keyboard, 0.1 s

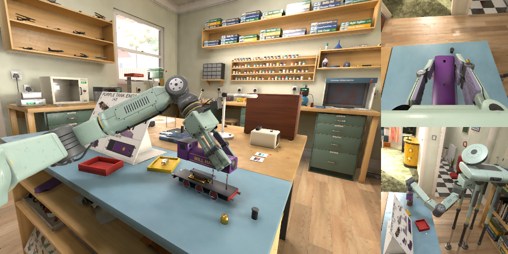R 99 180 476, 55 71 -44, -63 0 -78, 43. Base. Camera 294, 0 20 98, 100 -2 0

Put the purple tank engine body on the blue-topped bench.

> d10 f7 w15 x8
